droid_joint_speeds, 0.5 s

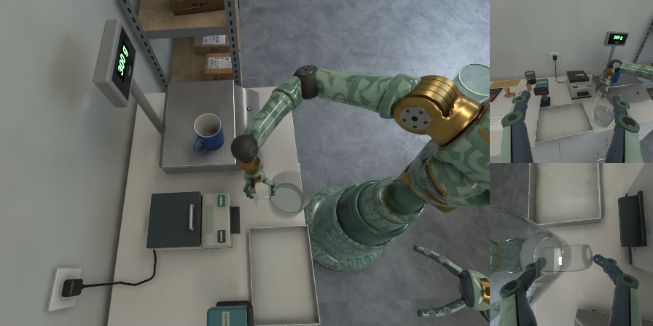R joints 10 69 -8 94 -83 79 -130, 353 -335 969, 16 47 -87, 72 -66 -23, 51, tips 0 -33 97, 0 29 97. L joints 36 17 -16 144 -126 78 -83, 336 -5 1207, 53 -83 -18, -85 -53 -2, 83, tips 0 50 96, 0 -49 97. Torso joints 451. Camera 508 -217 1693, -25 -28 -93, -68 73 -4

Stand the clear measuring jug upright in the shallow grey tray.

[0.02, -0.02, -0.02, -0.01, -0.02, 0.00, 0.00, 0.23, 0.000, 0.000, 0.000, 0.000, 0.003, 0.000, 0.00, 0.00, 0.00, 0.00, 0.00, 0.00, 0.00, 0.00, 0.000, 0.000, 0.000, 0.000, 0.000, 0.000, 0.000]
